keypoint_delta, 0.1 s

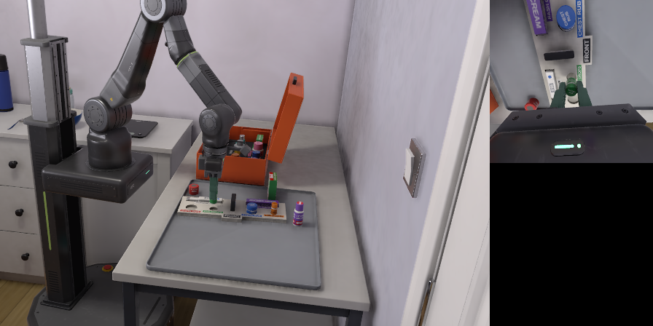R -53 614 1251, 0 100 0, -3 0 -100, 21. Camera 1511, 2 38 92, 100 -6 0

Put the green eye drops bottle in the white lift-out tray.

R501503499500500496500500505
